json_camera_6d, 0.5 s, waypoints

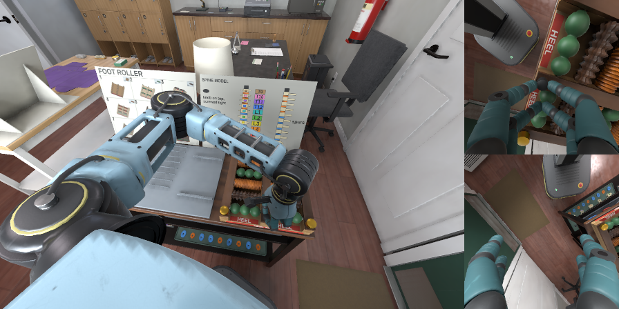R 396 204 199, 0 66 75, -74 -51 44, 112, tips 19 -66 131, 19 66 131, -19 66 131, -19 -66 131. L 119 177 477, 0 66 76, -14 -75 65, 13, tips 18 16 130, 19 -14 131, -19 -5 128, -19 7 128. Base. Head 33 49. Camera 548, 0 -66 -75
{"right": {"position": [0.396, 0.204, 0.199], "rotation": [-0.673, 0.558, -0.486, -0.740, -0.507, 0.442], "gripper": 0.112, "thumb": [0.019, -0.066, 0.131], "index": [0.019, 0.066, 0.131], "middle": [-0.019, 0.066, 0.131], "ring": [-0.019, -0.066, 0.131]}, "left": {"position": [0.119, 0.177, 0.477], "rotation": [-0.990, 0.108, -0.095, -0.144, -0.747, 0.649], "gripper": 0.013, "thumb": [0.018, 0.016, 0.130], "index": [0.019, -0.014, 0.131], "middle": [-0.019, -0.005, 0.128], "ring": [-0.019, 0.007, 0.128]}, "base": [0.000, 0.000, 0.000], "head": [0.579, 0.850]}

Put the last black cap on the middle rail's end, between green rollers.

{"right": {"position": [0.396, 0.204, 0.199], "rotation": [-0.662, 0.566, -0.491, -0.750, -0.498, 0.435], "gripper": 0.112, "thumb": [0.019, -0.066, 0.131], "index": [0.019, 0.066, 0.131], "middle": [-0.019, 0.066, 0.131], "ring": [-0.019, -0.066, 0.131]}, "left": {"position": [0.119, 0.176, 0.476], "rotation": [-0.989, 0.109, -0.095, -0.145, -0.748, 0.648], "gripper": 0.020, "thumb": [0.018, 0.020, 0.130], "index": [0.019, -0.018, 0.131], "middle": [-0.019, -0.009, 0.129], "ring": [-0.019, 0.011, 0.129]}, "base": [0.000, 0.000, 0.000], "head": [0.579, 0.850]}
